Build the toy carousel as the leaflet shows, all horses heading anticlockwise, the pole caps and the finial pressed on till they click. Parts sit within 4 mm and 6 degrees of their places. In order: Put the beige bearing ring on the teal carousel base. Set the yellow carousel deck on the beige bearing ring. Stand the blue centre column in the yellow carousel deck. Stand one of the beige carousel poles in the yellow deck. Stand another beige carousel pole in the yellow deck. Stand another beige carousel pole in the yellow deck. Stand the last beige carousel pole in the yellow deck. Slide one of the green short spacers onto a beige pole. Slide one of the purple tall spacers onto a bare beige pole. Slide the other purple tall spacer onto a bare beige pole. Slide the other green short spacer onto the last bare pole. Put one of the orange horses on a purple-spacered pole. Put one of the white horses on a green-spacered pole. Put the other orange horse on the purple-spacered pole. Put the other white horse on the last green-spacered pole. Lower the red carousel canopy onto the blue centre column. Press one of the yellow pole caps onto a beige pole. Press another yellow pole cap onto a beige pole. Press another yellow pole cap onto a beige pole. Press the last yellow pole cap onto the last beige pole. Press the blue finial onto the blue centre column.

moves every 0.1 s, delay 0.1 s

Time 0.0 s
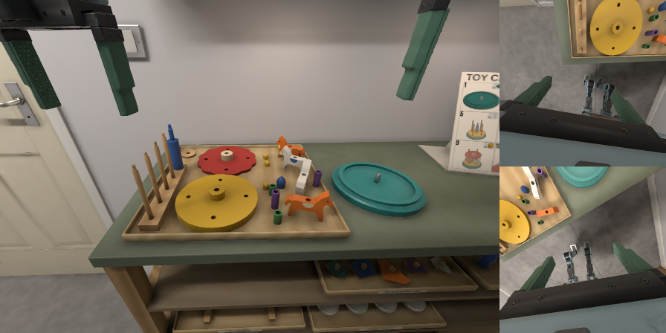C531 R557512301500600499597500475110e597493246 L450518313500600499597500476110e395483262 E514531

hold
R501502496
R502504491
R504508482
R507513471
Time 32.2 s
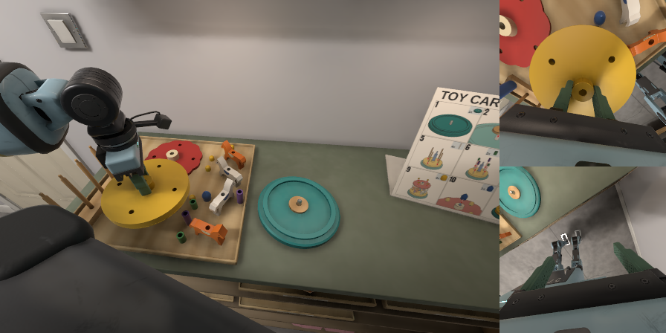C546 R576534250500600499592500460110e631515210 L446592324499600499538500408037e377539301 E523546

L559499501
L561497502
L560498501
L560498502
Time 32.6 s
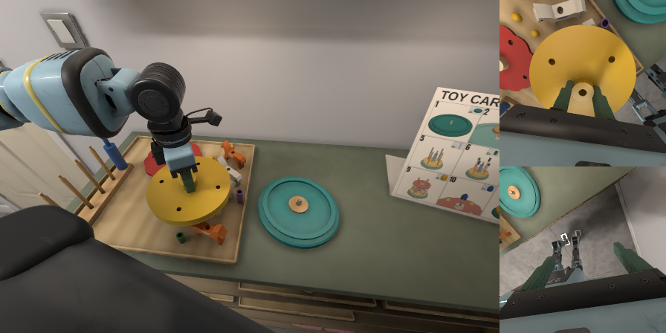C546 R576534250500600499592500460110e631515210 L472591324498600499538500408037e399535317 E523546

L560499502e556492523
L560498502
L559497501
L559498501
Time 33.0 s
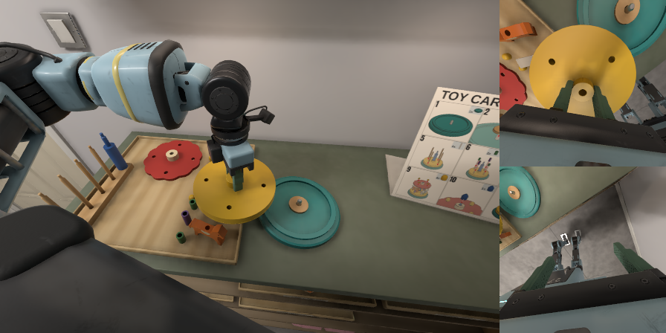C546 R576534250500600499592500460110e630515210 L498590325499600499538500408037e425533326 E523546

L560499502
L557500502e556499500
L550506501e549501497
L539513502e538507496
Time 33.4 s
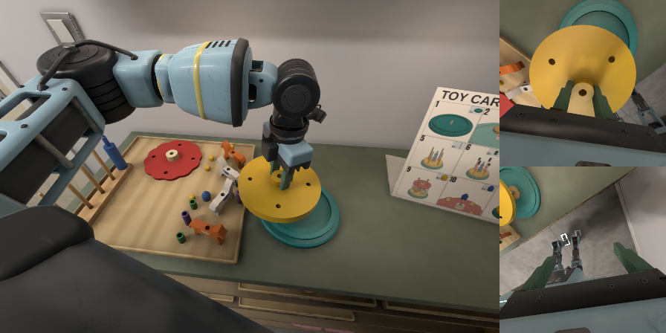C546 R576533250500600499592500460110e630515210 L523591325498600499538500408037e449533326 E523546

L526520502e526512497
L513523502e514511498
L505520501
L501513501
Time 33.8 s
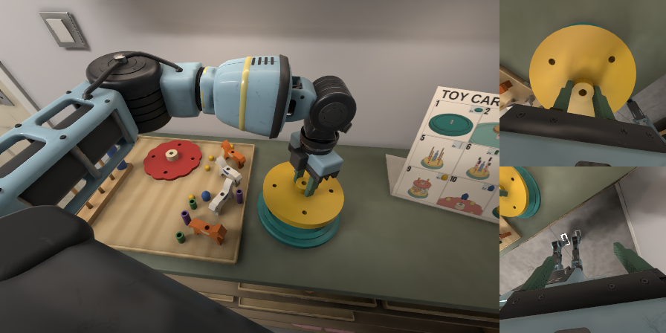C546 R576534250500600499592500460110e630515210 L534600325499600499538500408037e457537325 E523546

L499508500
hold
hold
hold
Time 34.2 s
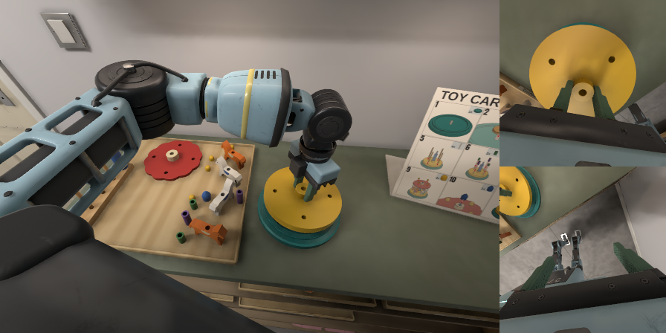C546 R576534250500600499592500460110e631515210 L534603325499600499538500408037e457539325 E523546

hold
L500500500
L500501500
L500503500
L500504499
L500505499500499500500
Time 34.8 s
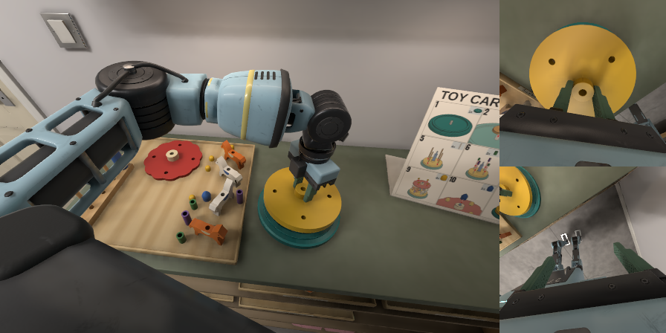C546 R576534250500600499592500460110e631515210 L534604325499600499538500408037e457540325 E523546

L500505499
L500505500
L500504500
L500504500
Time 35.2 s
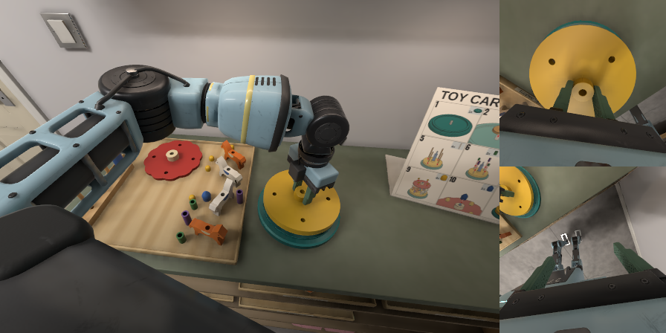C546 R576534250500600499592500460110e631515210 L534606325499600499539500408037e457541325 E523546

L500505500
L500505500
L500505500
L500504500
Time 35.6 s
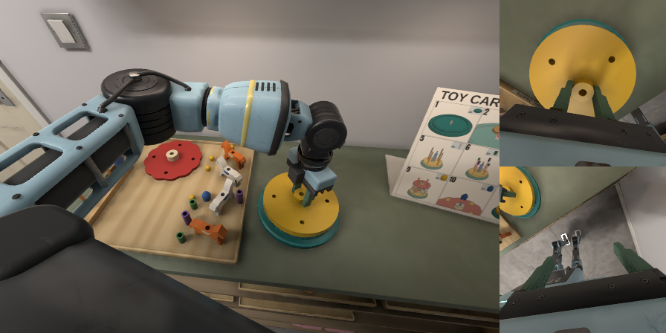C546 R576534250500600499592500460110e630515210 L534609325499600499539500408037e457543325 E523546

L500503500
L500502500
hold
hold
L500499500
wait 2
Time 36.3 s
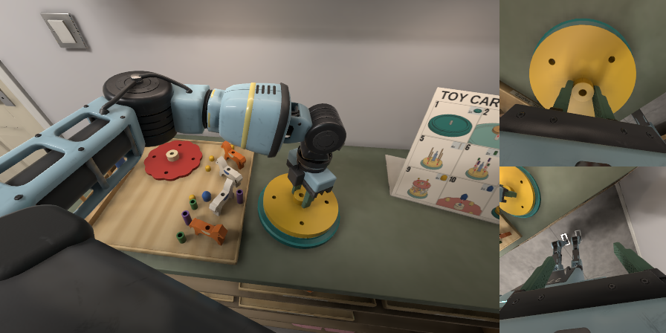C546 R576534250500600499592500460110e631515210 L534609325499600499539500408037e457543325 E523546

hold
L500500500500500500514
hold
hold
hold
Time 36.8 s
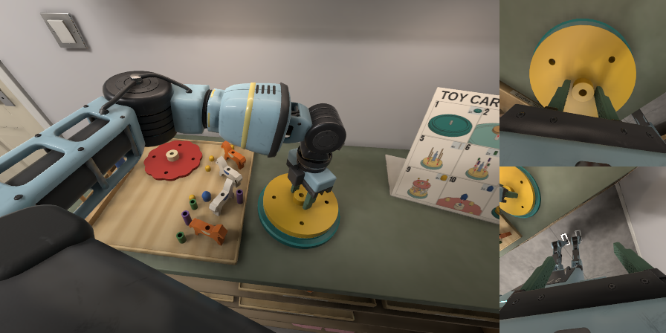C546 R576534250500600499592500460110e631515210 L534609325499600499539500408051e457543325 E523546

L500499500
L499494500
L495487501500500500494
L487480503
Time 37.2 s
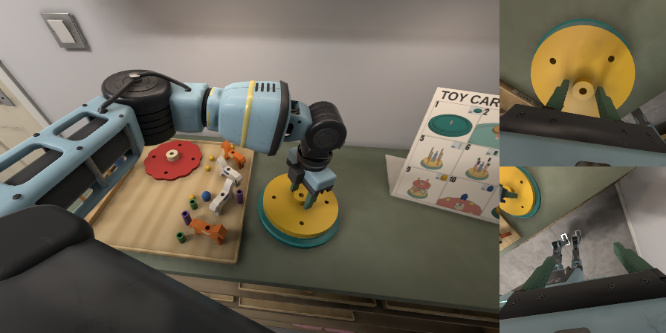C546 R576534250500600499592500460110e630515210 L533607325499600499539500408051e456542325 E523546

L475477507500499500500
L461478511500498500500
L451482513500497500500e451488503
L444486515500497500500e445490500
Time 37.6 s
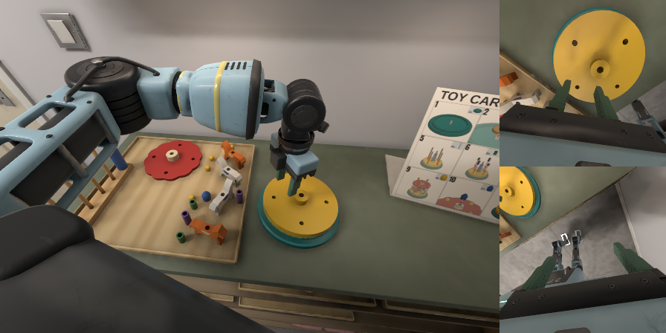C546 R576534250499600499592500460110e631515210 L517598330499600500541500409045e440537327 E523546

L441490515500497500500e443494496
L439491515499496501500e443497492
L440490515499496501500e446497488
L441490516500497501500e449498485
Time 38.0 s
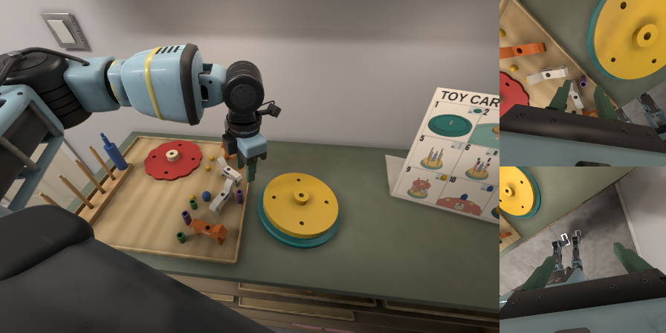C546 R576534250499600499592500460110e631515210 L492593337499600499546500411045e416535324 E523546

L441490516500497501500e449499481
L441490516500497500500
L441490516500497500500
L440492516500496501500
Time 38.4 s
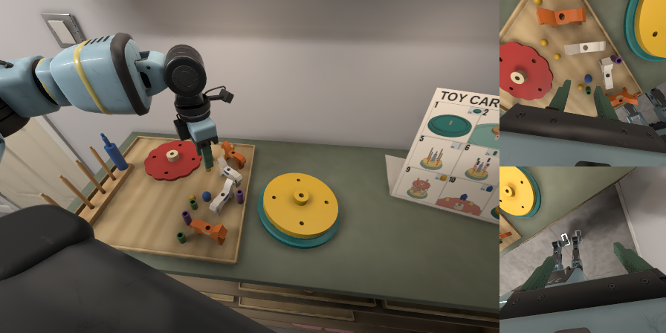C546 R576534250499600499592500460110e631516210 L466589344499600499550500413045e394536315 E523546

L441491515500496501500
L440490515500497501500
L441490515500497500500
L441491516500497500500e476502477
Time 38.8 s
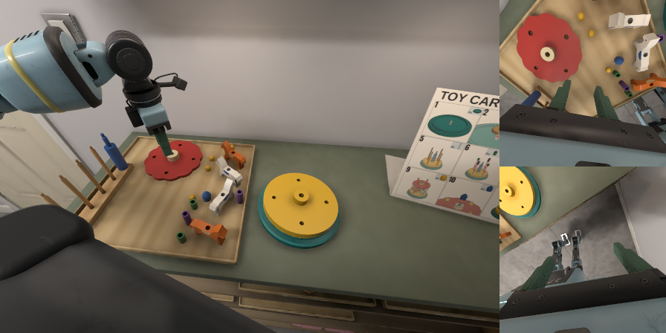C546 R576534250499600499592500460110e631516210 L440585351499600499555500416045e379538303 E523546

L441491516500497501500e479501478
L440491516500496501500e483502480
L444491515
L449492513501497500500
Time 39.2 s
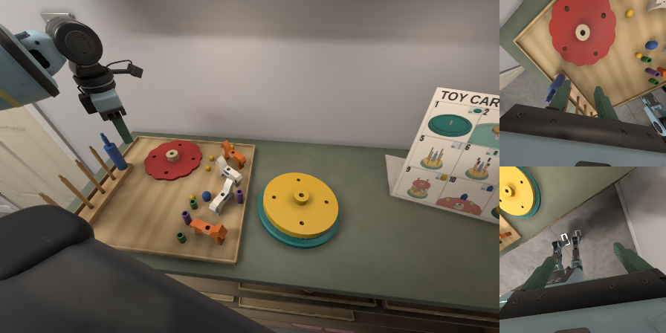C546 R576534250500600499592500460110e631515210 L414581358499600499558500419045e372539295 E523546

L459494510
L472496508500498501500
L483497505
hold
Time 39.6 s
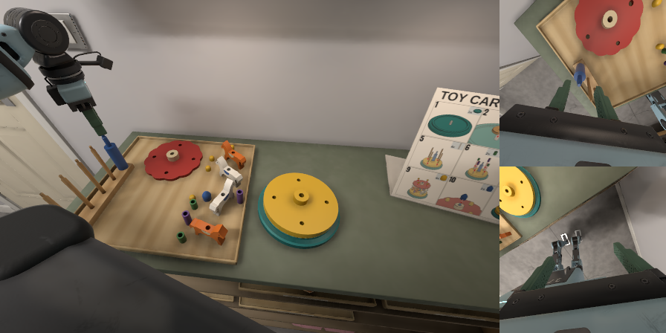C546 R576534250500600499592500460110e631515210 L401579361499600499561500421045e370539293 E523546

hold
hold
hold
hold
L500503501
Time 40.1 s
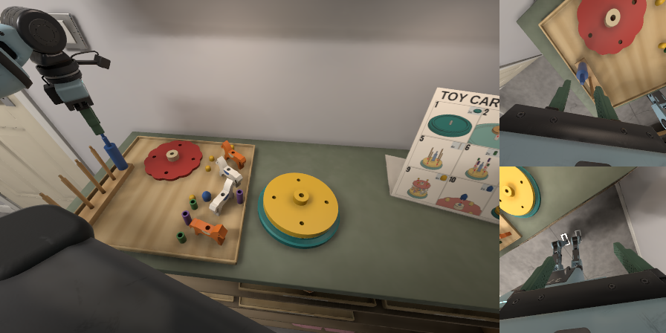C546 R576534250500600499592500460110e631515210 L401578361499600499561500421045e370539292 E523546

L500507501
L500513500
L500518500
L500522500
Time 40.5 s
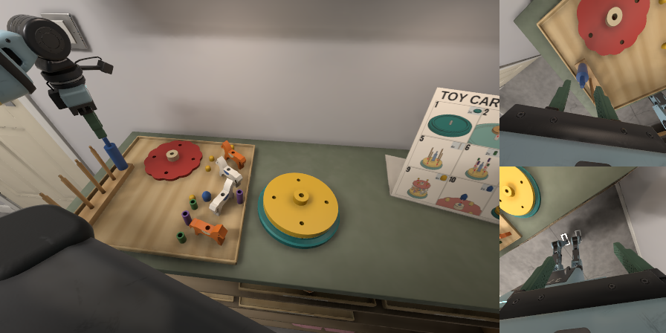C546 R576534250500600499592500460110e631515210 L401584361499600499561500421045e370540292 E523546

L500524500
L500525500
L500525500
L500523500
